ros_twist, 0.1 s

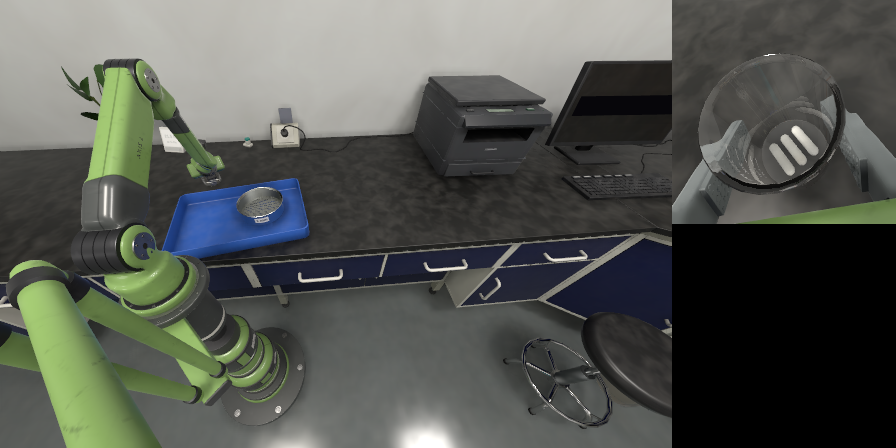R 324 464 864, 21 77 -60, 96 -27 0, 71. Camera 61 -429 1386, 52 43 -73, 64 -77 0

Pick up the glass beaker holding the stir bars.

twist: {linear: {x: -0.009, y: -0.065, z: 0.142}, angular: {x: 0.00, y: 0.00, z: 0.00}}
gripper: {position: 0.061}
